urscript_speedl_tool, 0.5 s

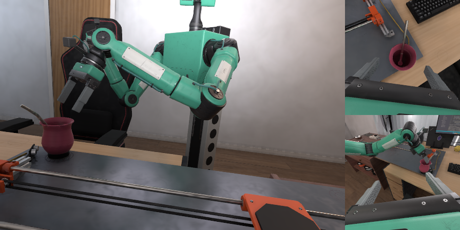R -318 -22 943, 44 38 -81, -86 -10 -51, 110. L -288 135 580, -37 86 -36, -71 -2 70, 110. Camera 1061, 2 24 97, 100 -9 0

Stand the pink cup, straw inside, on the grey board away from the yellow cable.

speedl(in_tool([0.000, 0.000, 0.000, 0.00, 0.00, 0.00]), a=5) # right
rq_move(0) # right
speedl(in_tool([-0.002, 0.001, -0.102, 0.01, 0.01, 0.00]), a=5) # left
rq_move(0) # left
